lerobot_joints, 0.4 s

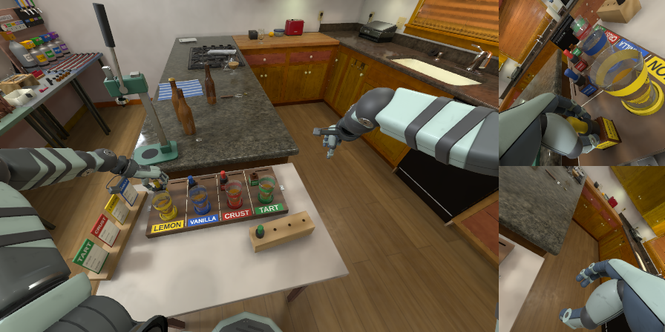R joints 129 16 50 77 52 -10 -27, 637 -131 251, 0 0 -100, 100 1 0, 46, tips 12 10 104, 20 68 106, 6 68 106, -9 34 55. L joints 140 54 -12 83 -13 -41 -89, 476 452 87, 0 0 -100, -66 75 0, 22, tips 13 -22 104, 20 -56 105, 5 -57 105, -9 -35 47. Torso joints 745. Base. Camera 133 20 640, 68 15 -71, 22 -98 0
{"right_j1.pos": 129.0, "right_j2.pos": 16.1, "right_j3.pos": 50.4, "right_j4.pos": 76.6, "right_j5.pos": 51.6, "right_j6.pos": -10.3, "right_j7.pos": -26.7, "right_grip.pos": 57, "right_thumb_x.pos": 12.3, "right_thumb_y.pos": 10.0, "right_thumb_z.pos": 104.3, "right_index_x.pos": 20.0, "right_index_y.pos": 68.2, "right_index_z.pos": 105.6, "right_middle_x.pos": 5.8, "right_middle_y.pos": 68.4, "right_middle_z.pos": 105.8, "right_ring_x.pos": -8.6, "right_ring_y.pos": 33.7, "right_ring_z.pos": 55.3, "left_j1.pos": 139.7, "left_j2.pos": 53.5, "left_j3.pos": -12.4, "left_j4.pos": 83.4, "left_j5.pos": -12.6, "left_j6.pos": -41.1, "left_j7.pos": -88.6, "left_grip.pos": 27, "left_thumb_x.pos": 13.1, "left_thumb_y.pos": -21.9, "left_thumb_z.pos": 104.0, "left_index_x.pos": 19.9, "left_index_y.pos": -55.8, "left_index_z.pos": 105.2, "left_middle_x.pos": 4.7, "left_middle_y.pos": -56.6, "left_middle_z.pos": 104.8, "left_ring_x.pos": -8.5, "left_ring_y.pos": -35.5, "left_ring_z.pos": 47.1, "t1.pos": 745.0, "forward.pos": 0.0, "left.pos": 0.0, "turn_left.pos": 0.0}

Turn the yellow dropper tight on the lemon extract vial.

{"right_j1.pos": 129.1, "right_j2.pos": 16.2, "right_j3.pos": 50.5, "right_j4.pos": 76.9, "right_j5.pos": 51.6, "right_j6.pos": -10.2, "right_j7.pos": -26.6, "right_grip.pos": 57, "right_thumb_x.pos": 12.2, "right_thumb_y.pos": 10.0, "right_thumb_z.pos": 104.4, "right_index_x.pos": 20.0, "right_index_y.pos": 68.9, "right_index_z.pos": 105.6, "right_middle_x.pos": 5.7, "right_middle_y.pos": 68.3, "right_middle_z.pos": 105.8, "right_ring_x.pos": -8.6, "right_ring_y.pos": 33.8, "right_ring_z.pos": 55.1, "left_j1.pos": 113.1, "left_j2.pos": 47.6, "left_j3.pos": 3.2, "left_j4.pos": 52.5, "left_j5.pos": -28.0, "left_j6.pos": -81.7, "left_j7.pos": -111.6, "left_grip.pos": 9, "left_thumb_x.pos": 13.7, "left_thumb_y.pos": -37.9, "left_thumb_z.pos": 99.3, "left_index_x.pos": 18.8, "left_index_y.pos": -48.1, "left_index_z.pos": 103.2, "left_middle_x.pos": 4.7, "left_middle_y.pos": -49.1, "left_middle_z.pos": 102.3, "left_ring_x.pos": -8.6, "left_ring_y.pos": -35.5, "left_ring_z.pos": 47.0, "t1.pos": 745.5, "forward.pos": -0.1, "left.pos": -0.1, "turn_left.pos": 0.0}
